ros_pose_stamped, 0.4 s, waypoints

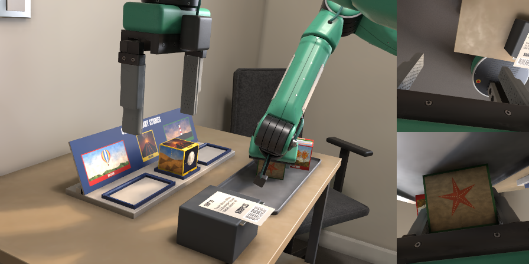R 546 -131 36, 20 -79 -57, 97 25 0, 69. L 511 480 282, 0 0 -100, 0 -100 0, 110. Base. Camera 261 883 401, 43 -86 -28, -88 -47 9
right_pose: {position: {x: 0.5463, y: -0.1306, z: 0.0365}, orientation: {x: 0.545, y: 0.700, z: -0.283, w: 0.365}}
right_gripper: {position: 0.0694}
left_pose: {position: {x: 0.5113, y: 0.4798, z: 0.2821}, orientation: {x: 1.000, y: 0.000, z: -0.001, w: 0.001}}
left_gripper: {position: 0.1100}
base: {forward: 0.0000, left: 0.0000, turn_left: 0.000}

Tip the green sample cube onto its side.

right_pose: {position: {x: 0.5466, y: -0.1311, z: 0.0355}, orientation: {x: 0.544, y: 0.701, z: -0.286, w: 0.363}}
right_gripper: {position: 0.0884}
left_pose: {position: {x: 0.5114, y: 0.4799, z: 0.2822}, orientation: {x: 1.000, y: 0.000, z: -0.001, w: 0.000}}
base: {forward: -0.0001, left: 0.0006, turn_left: 0.000}
